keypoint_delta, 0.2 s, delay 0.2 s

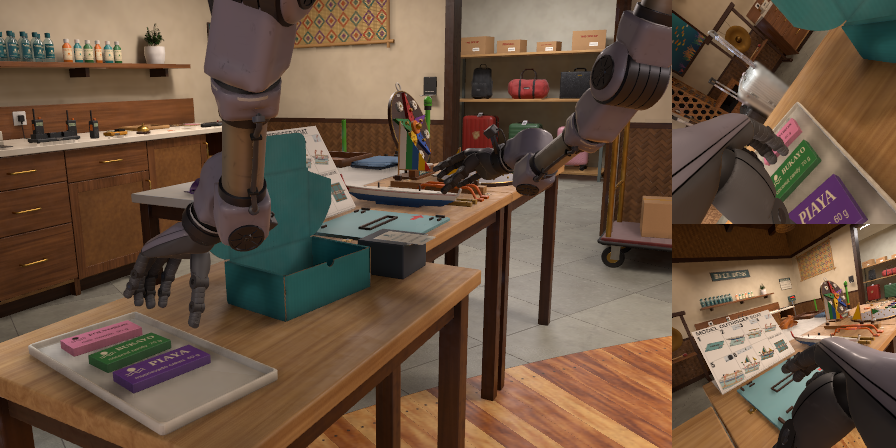R 238 222 1409, -80 57 16, 5 -20 98, 96, tips 15 -12 123, 26 105 124, 5 106 125, -16 106 122, -40 102 103. L -241 316 863, -19 97 -13, 72 5 -69, 82, tips 15 2 125, 25 -95 126, 5 -95 126, -15 -95 122, -37 -91 108. Base. Camera 406, 0 22 98, 100 2 0

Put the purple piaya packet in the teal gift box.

R500500500 L477510473507498498515507494t500501500i500500500m500500500r500500500l499497498 B500500500
